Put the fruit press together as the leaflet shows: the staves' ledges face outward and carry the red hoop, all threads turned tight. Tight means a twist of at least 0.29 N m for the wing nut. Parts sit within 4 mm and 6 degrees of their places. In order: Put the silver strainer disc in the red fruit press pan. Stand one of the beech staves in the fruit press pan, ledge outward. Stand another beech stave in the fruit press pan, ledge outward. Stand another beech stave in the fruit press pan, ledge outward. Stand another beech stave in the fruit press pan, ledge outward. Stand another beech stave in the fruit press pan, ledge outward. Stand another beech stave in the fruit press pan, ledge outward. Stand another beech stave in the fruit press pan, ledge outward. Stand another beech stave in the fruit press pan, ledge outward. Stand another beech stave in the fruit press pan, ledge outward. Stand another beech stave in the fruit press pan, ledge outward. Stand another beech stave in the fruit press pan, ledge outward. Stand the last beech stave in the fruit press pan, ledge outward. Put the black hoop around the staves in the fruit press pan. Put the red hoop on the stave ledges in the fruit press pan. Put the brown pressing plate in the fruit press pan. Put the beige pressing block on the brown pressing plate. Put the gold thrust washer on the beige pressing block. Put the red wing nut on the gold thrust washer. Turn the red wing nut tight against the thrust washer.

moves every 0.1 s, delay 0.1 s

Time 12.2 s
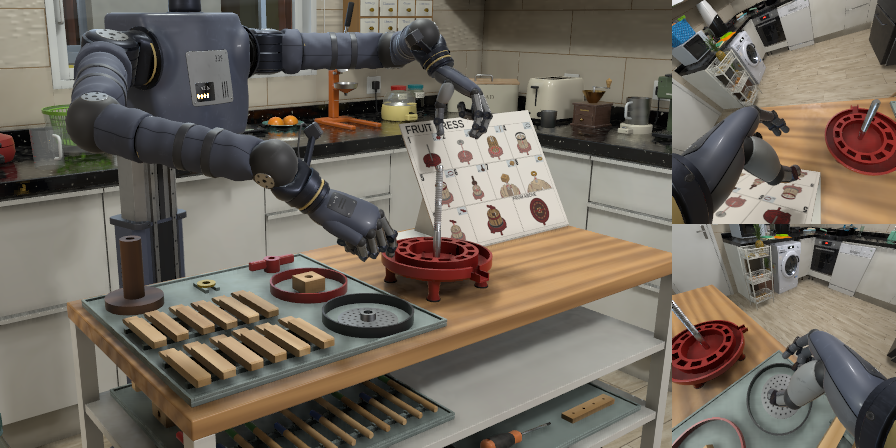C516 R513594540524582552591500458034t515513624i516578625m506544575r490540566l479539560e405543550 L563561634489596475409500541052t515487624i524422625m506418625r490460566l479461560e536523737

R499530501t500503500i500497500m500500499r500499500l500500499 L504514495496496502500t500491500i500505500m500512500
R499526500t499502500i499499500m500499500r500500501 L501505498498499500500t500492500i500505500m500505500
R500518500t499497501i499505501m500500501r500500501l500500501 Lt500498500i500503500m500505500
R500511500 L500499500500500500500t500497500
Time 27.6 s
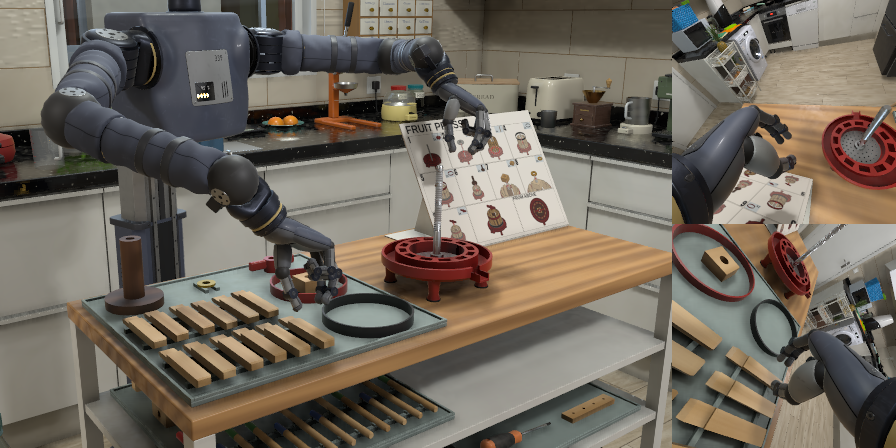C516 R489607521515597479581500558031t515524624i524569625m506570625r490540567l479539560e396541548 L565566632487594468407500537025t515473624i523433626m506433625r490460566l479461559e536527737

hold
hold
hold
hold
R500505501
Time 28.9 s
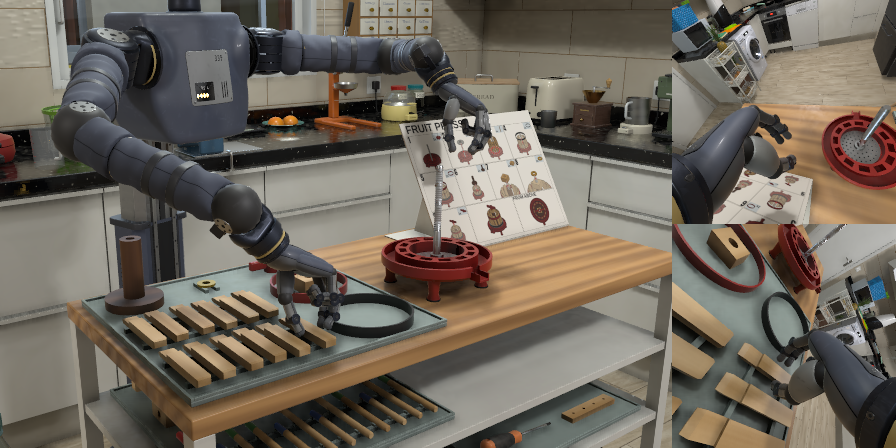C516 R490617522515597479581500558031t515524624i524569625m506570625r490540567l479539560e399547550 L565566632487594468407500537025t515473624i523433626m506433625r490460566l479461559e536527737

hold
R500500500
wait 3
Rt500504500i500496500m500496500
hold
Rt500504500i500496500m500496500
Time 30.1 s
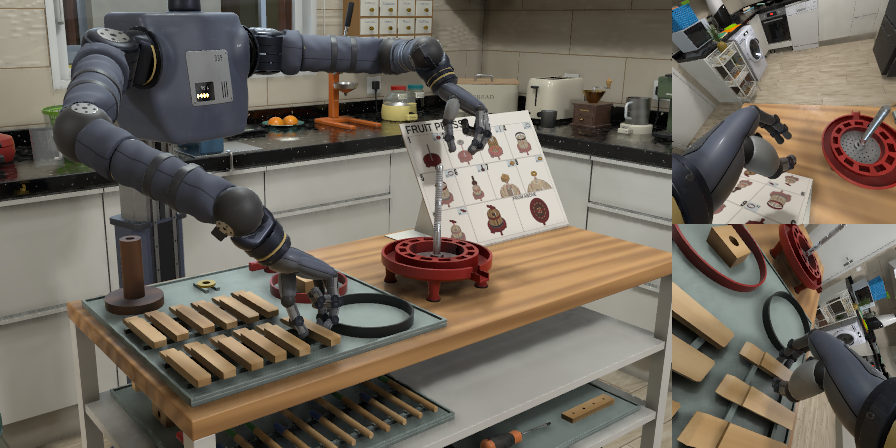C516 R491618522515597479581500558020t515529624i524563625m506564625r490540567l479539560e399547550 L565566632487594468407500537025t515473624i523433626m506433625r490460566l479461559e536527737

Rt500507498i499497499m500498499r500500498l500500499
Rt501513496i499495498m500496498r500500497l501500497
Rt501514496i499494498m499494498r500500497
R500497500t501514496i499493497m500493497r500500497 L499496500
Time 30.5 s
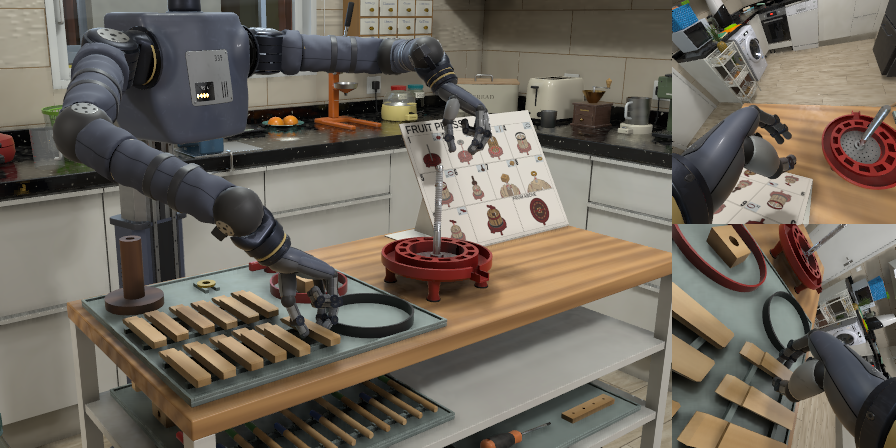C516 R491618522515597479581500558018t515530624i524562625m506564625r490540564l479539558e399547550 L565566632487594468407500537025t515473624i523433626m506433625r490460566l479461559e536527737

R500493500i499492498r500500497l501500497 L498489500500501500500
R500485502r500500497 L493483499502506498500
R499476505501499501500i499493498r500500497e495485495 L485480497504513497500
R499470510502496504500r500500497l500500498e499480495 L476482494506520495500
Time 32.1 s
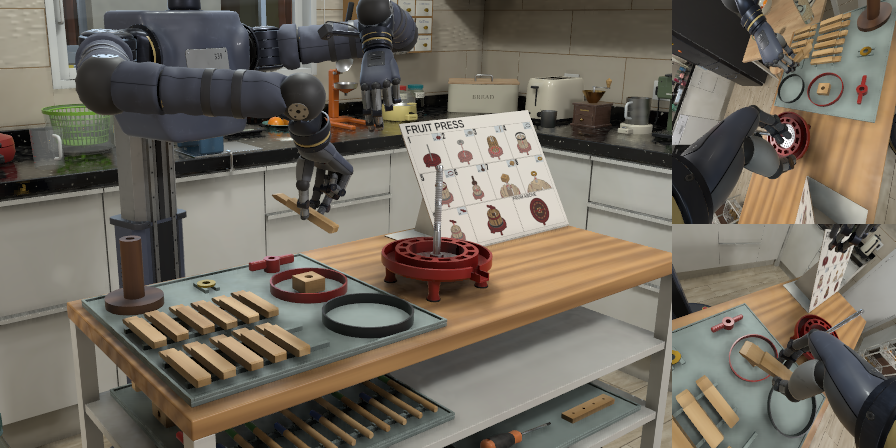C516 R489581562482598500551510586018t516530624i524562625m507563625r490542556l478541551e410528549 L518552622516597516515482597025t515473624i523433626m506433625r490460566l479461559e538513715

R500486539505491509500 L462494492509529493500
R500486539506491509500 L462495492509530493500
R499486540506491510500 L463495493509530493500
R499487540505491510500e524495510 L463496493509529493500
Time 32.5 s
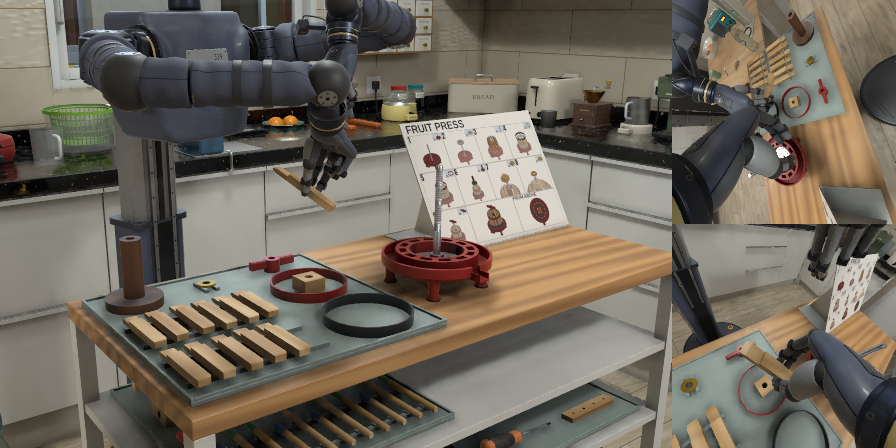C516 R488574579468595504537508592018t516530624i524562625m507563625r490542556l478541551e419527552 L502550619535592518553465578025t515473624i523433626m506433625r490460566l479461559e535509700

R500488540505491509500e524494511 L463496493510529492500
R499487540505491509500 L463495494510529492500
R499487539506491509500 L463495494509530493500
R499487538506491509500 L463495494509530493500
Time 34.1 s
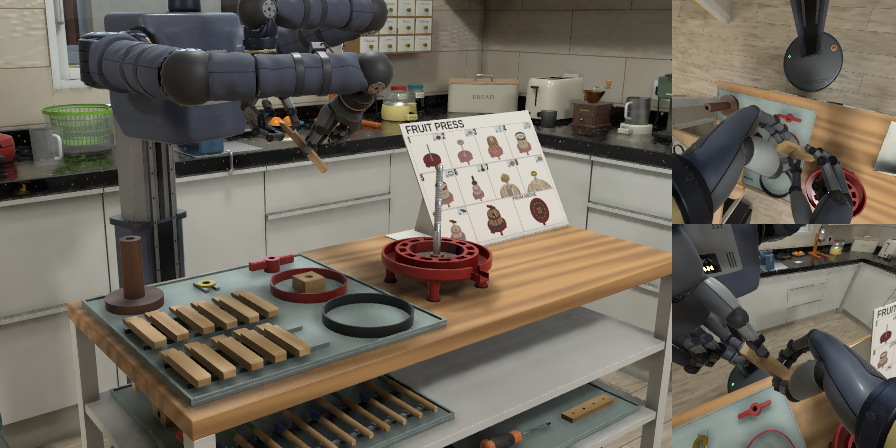C516 R487563612443582505510500600018t516530624i524562625m507563625r490542556l478541551e440526564 L476553612564576494576435493025t515473624i523433626m506433625r490460566l479461559e516501667

hold
hold
Lt500494500i499503500m499503500
Li499506498m499506497
Lt501494500i499506498
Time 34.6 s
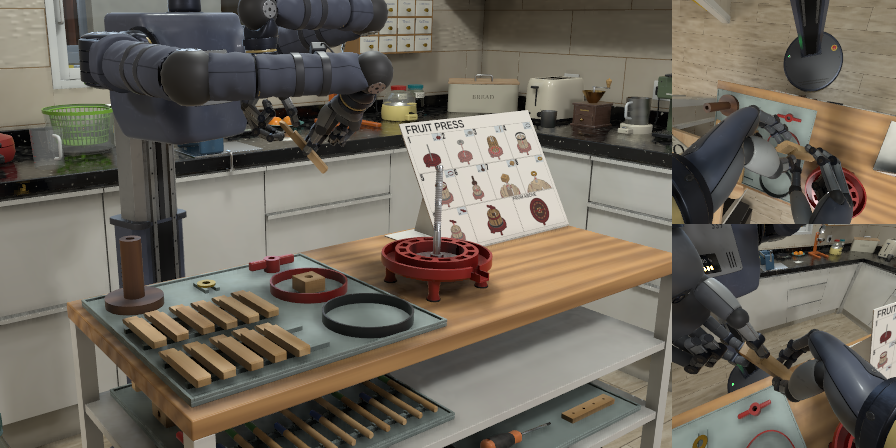C516 R487563612443582505510500600018t516530624i524562625m507563625r490542556l478541551e440526564 L476554612564576494576435493024t515472625i523434626m506434625r490460566l479461559e516501667

Lt501493499i499506498m499506497
Lt501492499i499506498m499506497
Lt501492499i499506498
Lt501493499i499506498m500505498
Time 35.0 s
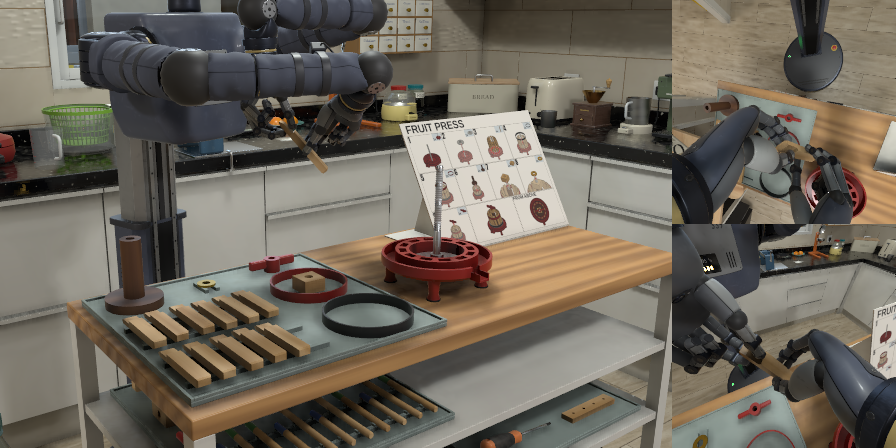C516 R487563612443582505510500600018t516530624i524562625m507563625r490542556l478541551e440526564 L476554612564576494576435493007t516464624i522442624m504441622r490460566l479461559e516501667

Lt501492499i500506498
Lt501491498
Lt500489497
Lt500487496m500504498
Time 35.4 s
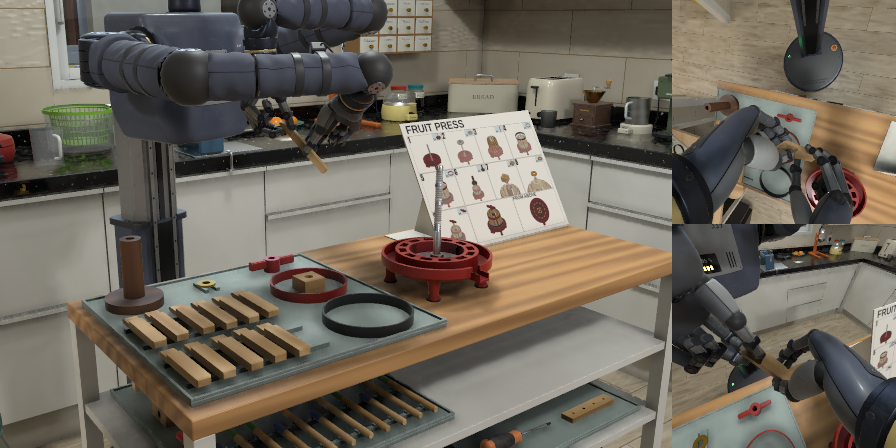C516 R487563612443582505510500600018t516530624i524562625m507563625r490542556l478541551e440526564 L476553612564576494576435493004t516462625i522443623m504443621r490460566l479461559e516501667

hold
Rt500510498i499495499m499495499r500501500 Lt499486495
R500498501t500503499i500498499m500498499 L500499500
Rt500499500i500501500m500501500r500499500 L500498500
R500497500t500498500i500502500m500502500r500499500 L500497500
R500497500t500497500i500504500m500504500
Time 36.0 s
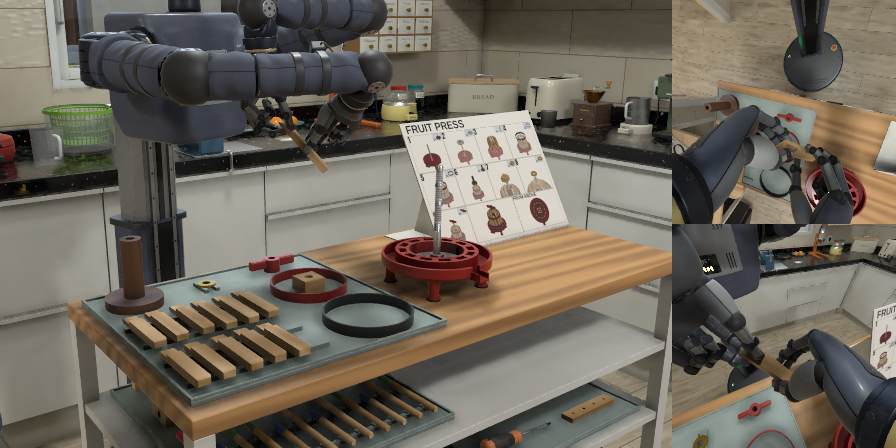C516 R487563612443582505510500600020t516528624i524563625m507564625r490542556l478541551e440526564 L476553612564576494576435493004t515461625i522443623m504443621r490460566l479461559e516500667

R501497500t500497500i500504500m500504500
R503496500
R507491498i500503500r500499502l500499503
R512487495500501499500t500499500m500501500r500499506
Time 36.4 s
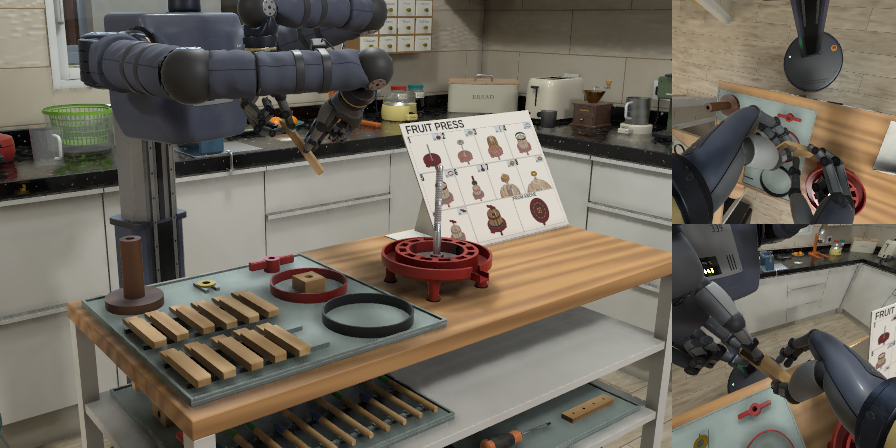C516 R488562612443582505510500600027t515526624i524567625m507568625r490542556l478541551e440525564 L476553612564576494576435493003t515461625i522443623m504443621r490460566l479461559e516500667

R513490484498504497500l500498506e503489502
R512497471496506494500i500501500e493488495 L501499500
R509505456495509491500r500500502l500500503 L505498499499496501500
R506511446494511488500r500500502l501500502 L512497498497491503500
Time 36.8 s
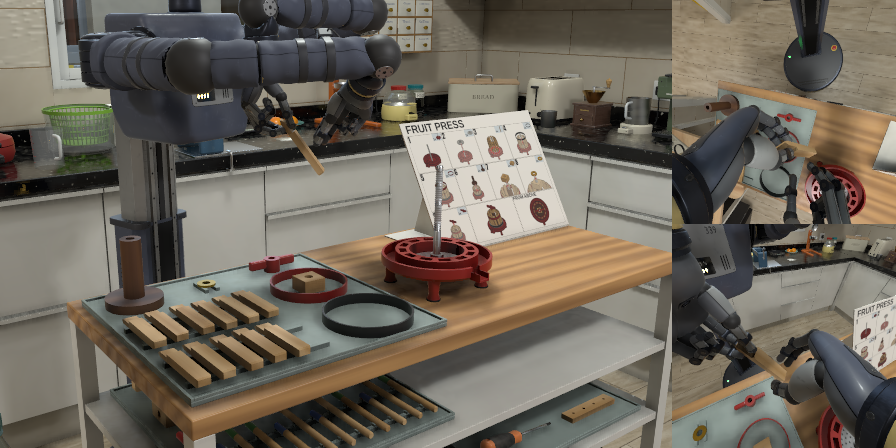C516 R493558605447585506515503599029t515525624i524569625m507569625r490541562l478539556e441521565 L476553612564576494576436493003t515461625i522443623m504443621r490460566l479461559e516500667

R505515443493512488500r500500502l501500502 L525496496495483506500
R506516444493512488500r500500502 L536494495493476507500
R505516446493512488500r500500502e476502485 L543493496492472508500
R501517446493512488500l500500501e473500486 L544493497491471509500
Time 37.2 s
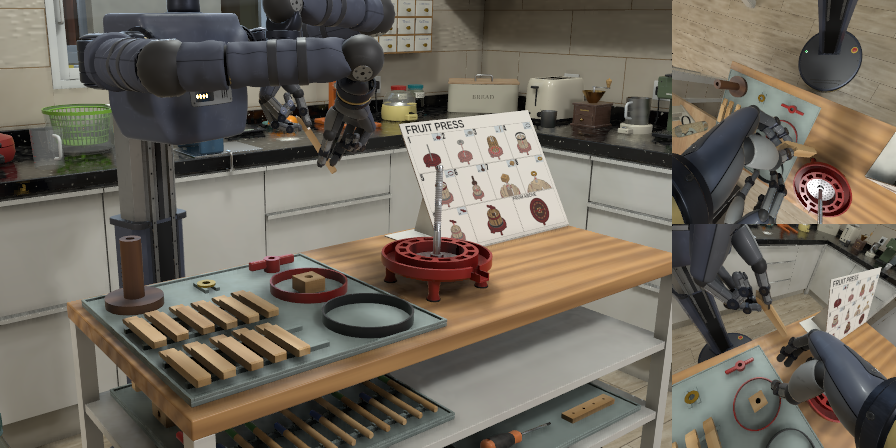C516 R496564580464593505533507594029t515525624i524569625m507569625r490541564l479539559e431522558 L486551610559581503580442516003t515461625i522443623m504443621r490460566l479461559e522502674

R496520446492512487500 L544492496491471509500
R492521446493512487500 L543492496491471508500
R491521446493512488500 L543493495490471508500e512503527
R492522447493513488500 L544496496490471508500
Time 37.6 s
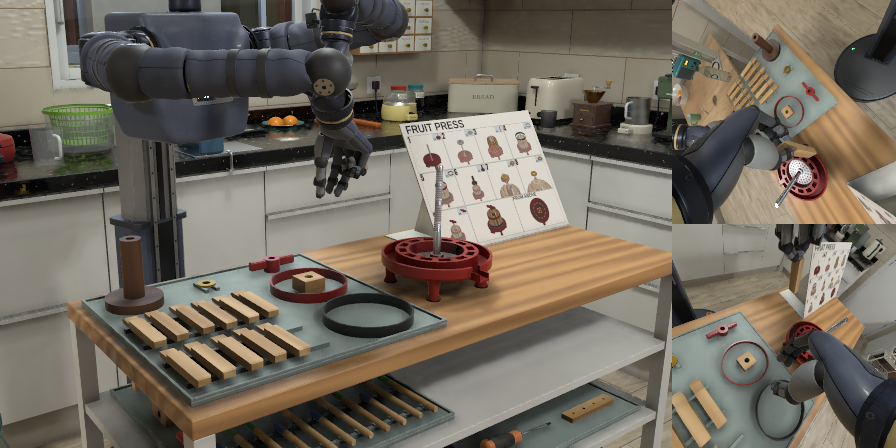C516 R495574553484599499554509584030t515525624i524569625m507569625r490541566l479539560e416525551 L507548609540590515567459562003t515461625i522443623m504443621r490460566l479461559e530505689

R491522448493513488500 L545496497491470508500
R488522449493512488500e472509493 L545498498491470507500
R482525453492512487500e467509492 L545499497490471507500
R476527457492512488500 L544499497490471507500
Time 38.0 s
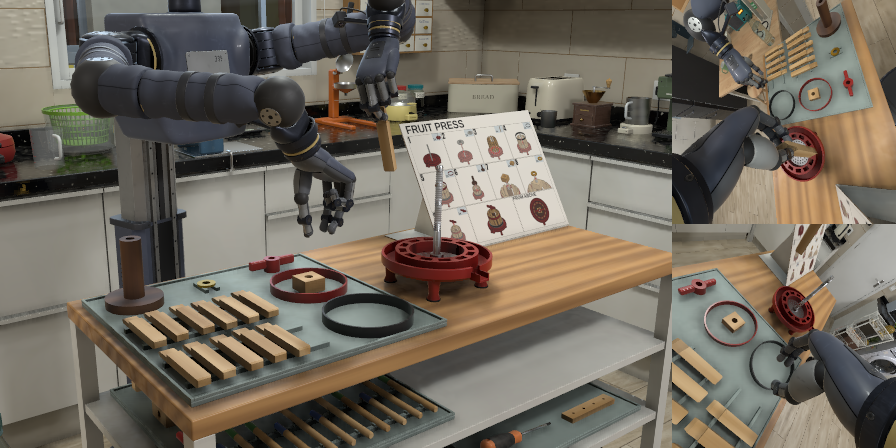C516 R492583533499600492568507573030t515525624i524569625m507569625r490541566l479539560e407529548 L524547607524596517541475588003t515461625i522443623m504443621r490460566l479461559e533507696

R473529464494511489500 L542500498491472506500
R476529471495509490500 L539504498491474506500
R484530482496505494500 L529517499493480504500
R493529492498502497500 L519530500496488502500e503512508
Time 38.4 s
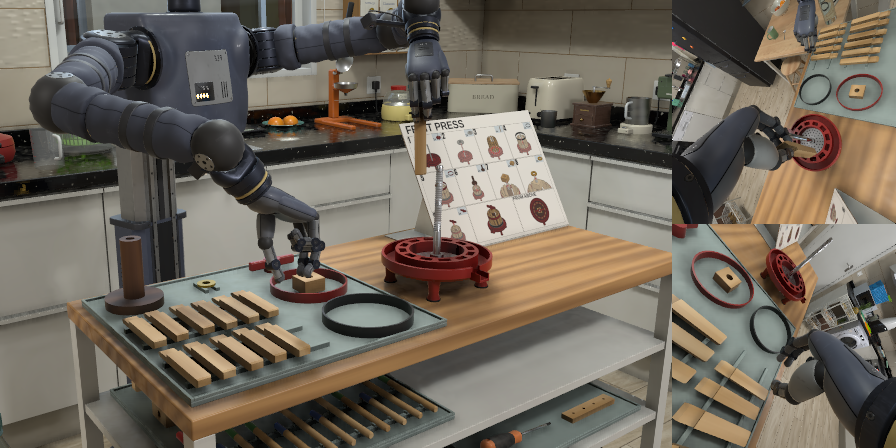C516 R482595516513597481580501560030t515525624i524569625m507569625r490541566l479539560e391535547 L541547606507599510502490600003t515461625i522443623m504443621r490460566l479461559e536511703

R499527498 L509540500498495501500
R500523499 L503546500
R500515500 L499544500
R499508501 L499537500
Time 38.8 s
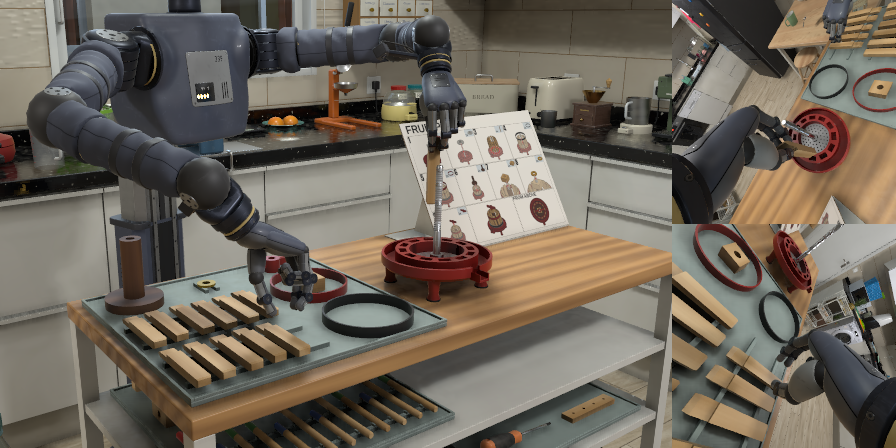C516 R480607514515597479581500559030t515525624i524569625m507569625r490541566l479539560e391541548 L547564605504600506491494599003t515461625i522443623m504443621r490460566l479461559e537519705

L499526500
L499516500
R500500500 L499508500e500500500
hold
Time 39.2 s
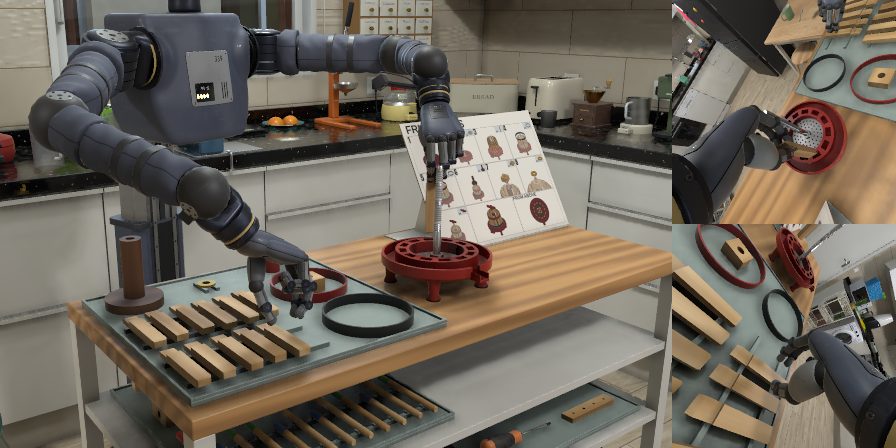C516 R480609514515597479581500559030t515525624i524569625m507569625r490541566l479539560e391542548 L546576605504600506491494599003t515461625i522443623m504443621r490460566l479461559e537525706

L500500500
hold
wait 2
R500501501 L500501501
R500502501500501500500 L500502501501500501500
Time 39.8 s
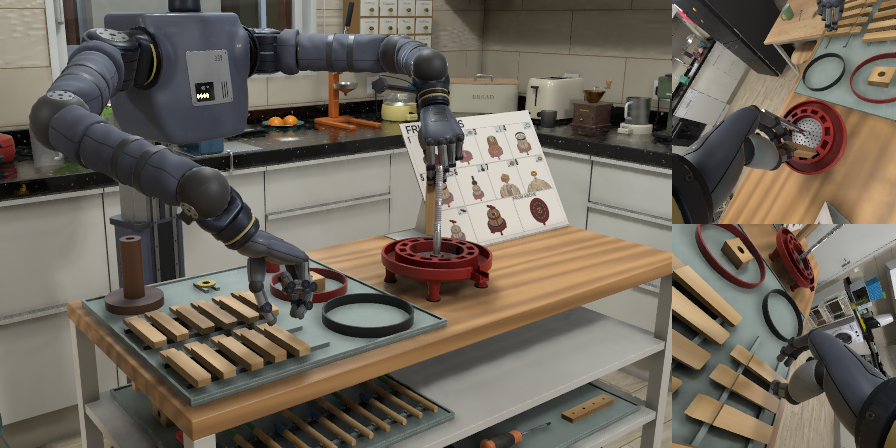C516 R480609514515597479581500559030t515525624i524569625m507569625r490541566l479539560e391542548 L546577605504600506491494599003t515461625i522443623m504443621r490460566l479461559e537524705

R500504501 L500503500
R501505500 L500504499
R501505500 L500505500
R501505501 L500505501
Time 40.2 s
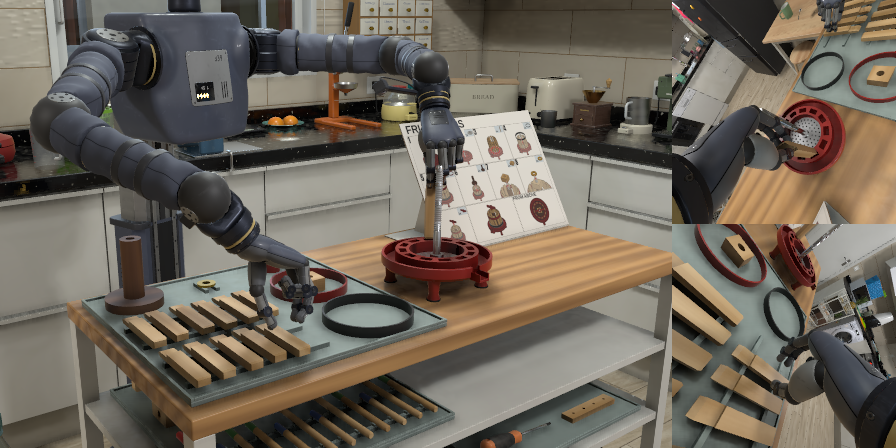C516 R480611514515597479581500558030t515525624i524569625m507569625r490541566l479539560e391543548 L546579605503600507491493599003t515461625i522443623m504443621r490460566l479461559e537525705

R501505501 L500505501
R500505501 L500506501
R500506500e502499500 L500508500
R501506500 L500510500
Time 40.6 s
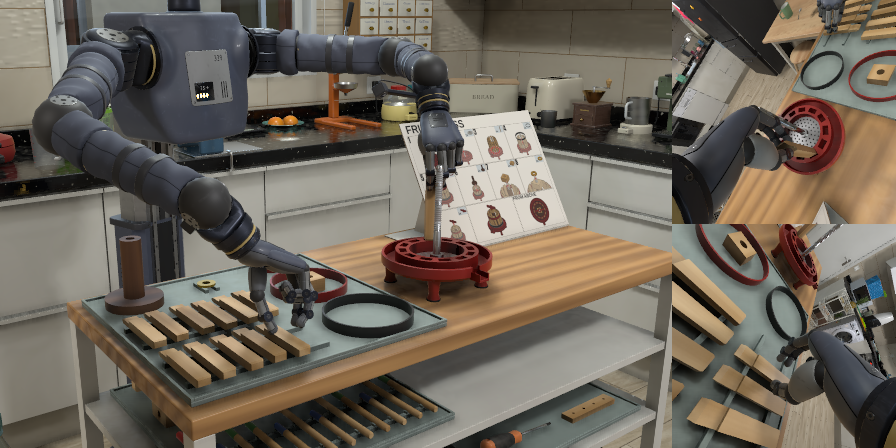C516 R480613515515597479582500558030t515525624i524569625m507569625r490541566l479539560e392544549 L546580605503600507491493599003t514461625i522443623m504443621r490460566l479461559e537526705

R501506500 L501509500
R500506500 L500511501
R500498499 L500500500t501492497
hold
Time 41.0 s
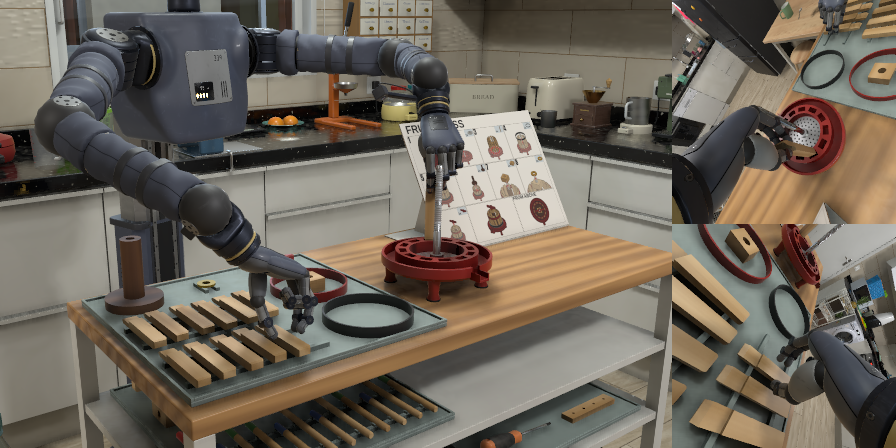C516 R480615515515597479581500558030t515525624i524569625m507569625r490541566l479539560e393544549 L546581605504600507491494599003t513461624i522443623m503442621r490460566l479461559e537527705

hold
R500501500 Lt501490497
hold
hold
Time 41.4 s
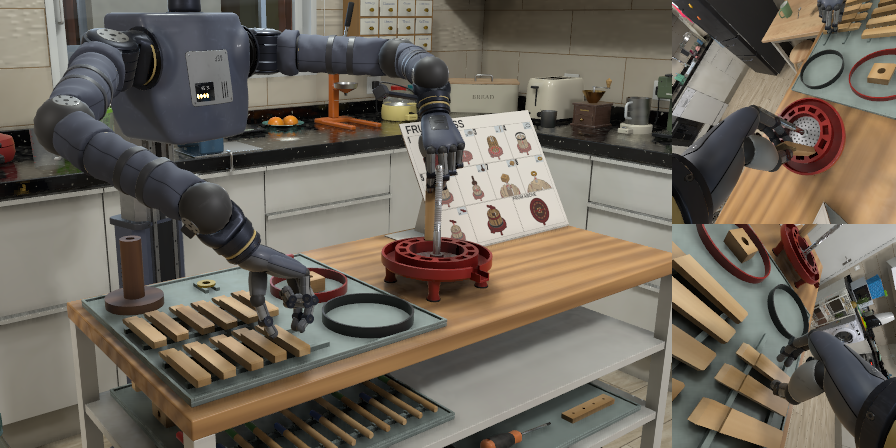C516 R480615514515597479581500558030t515525624i524569625m507569625r490541566l479539560e393544549 L546581605503600507491493599003t513462624i522444623m503443621r490460566l479461559e537526705

R499500499 L500498501
L500497501
L500495500500499500500
L500494500501498501500
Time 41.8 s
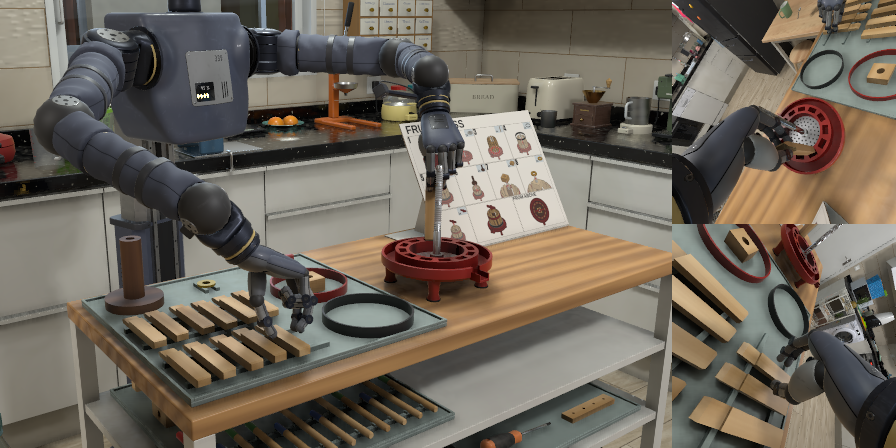C516 R480615514515597479581500558030t515525624i524569625m507569625r490541566l479539560e392544549 L546580605503600507491493599003t513462624i522444623m503443621r490460566l479461559e537526705

L500496501502496501500
L500499501502494500500
L500500501501494500500
L500500501501495500500
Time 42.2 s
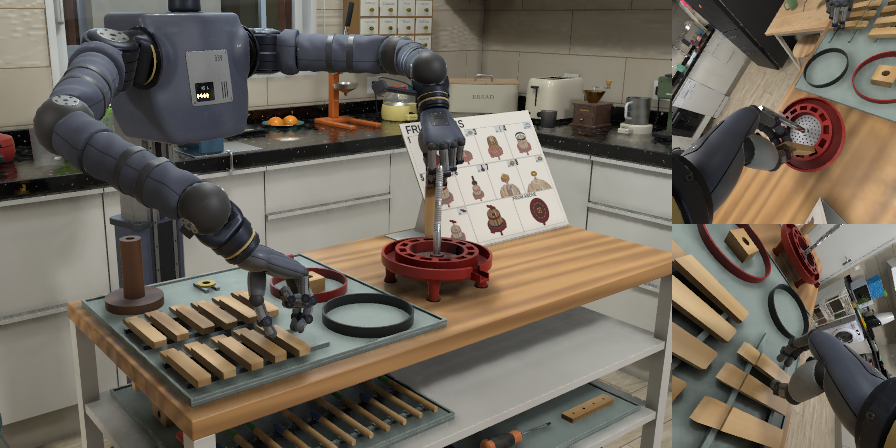C516 R480615514515597479581500558030t515525624i524569625m507569625r490541566l479539560e392544549 L546579606502600510484491598003t513462624i522444623m503443621r490460566l479461559e537525704

L500500501501497500500
hold
L500500500
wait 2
L500501500501499500500
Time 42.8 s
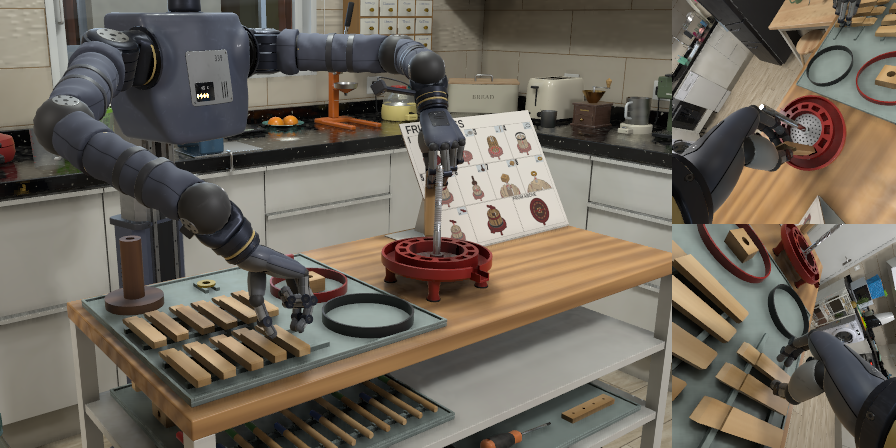C516 R480615514515597479581500558030t515525624i524569625m507569625r490541566l479539560e392544549 L546579606501599511481490598003t513462624i522444623m503443621r490460566l479461559e537524704

R500502501 L500501500502499501500
R501504501 L500502499
R501505501 L500503499
R501504501 L500504500501500500500
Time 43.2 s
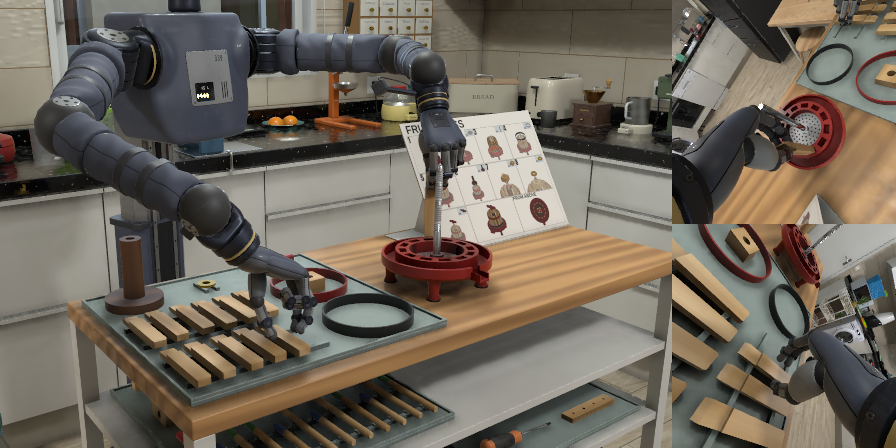C516 R480615514515597479581500558030t515525624i524569625m507569625r490541566l479539560e393544549 L546579606500599512480488597003t513462624i522444623m503443621r490460566l479461559e537524703

R502504502 L500504501
R502504502 L500505500
L500506500
R501501501 L500506500
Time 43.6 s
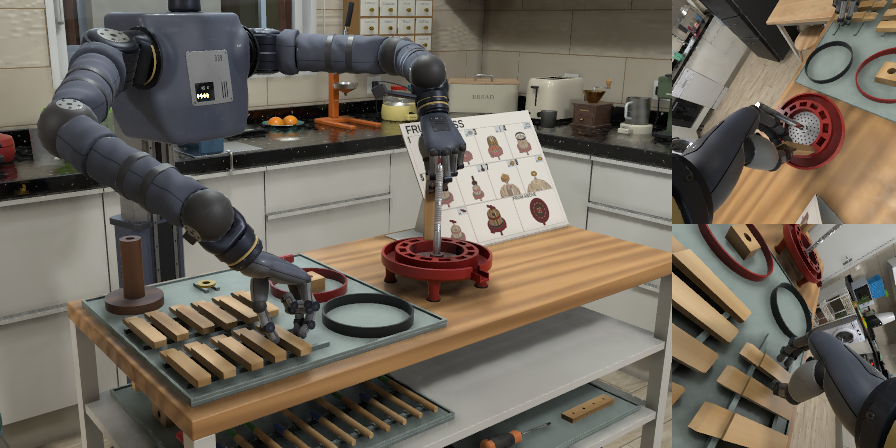C516 R481617515515597479582500558030t515525624i524569625m507569625r490541566l479539560e394546549 L546581606500599513480487597003t513462624i522444623m503443621r490460566l479461559e536525702

L500505501
L500505501
L500505500
L500505500
